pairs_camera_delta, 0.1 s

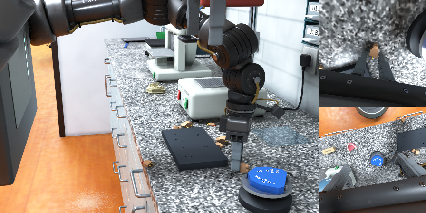R 74 -126 624, 0 95 32, -21 -31 93, 110. L 184 135 882, -3 97 23, -30 22 -93, 26. Camera 429, 0 -95 -32

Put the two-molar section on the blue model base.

R: position x=+0 y=+0 z=+0 | L: position x=+0 y=+0 z=+0 grip=-26
